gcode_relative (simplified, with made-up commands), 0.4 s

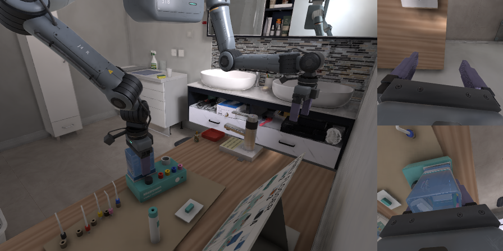R 260 -322 896, -6 4 -100, -100 5 6, 57. L 518 266 1013, 0 0 -100, 0 100 0, 94. Base. Camera 824 -595 1320, -69 60 -41, 65 76 0

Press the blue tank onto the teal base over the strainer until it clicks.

T1 G91 G1 X-1.8 Y1.1 Z-3.3 A-1.7 B-2.9 C0.1 S53.9
